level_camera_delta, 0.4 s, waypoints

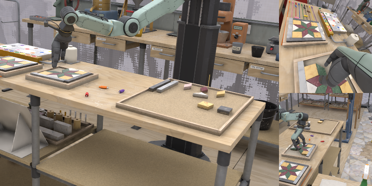R -390 460 1802, -8 95 -31, -31 27 91, 24, tips 20 26 149, 20 86 150, 8 53 90, -13 48 80. Base. Camera 535, 2 31 95, 100 -8 0

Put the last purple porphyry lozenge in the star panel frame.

R504499498500497500501t500499500i500501500m500500499r500500499 B500500500
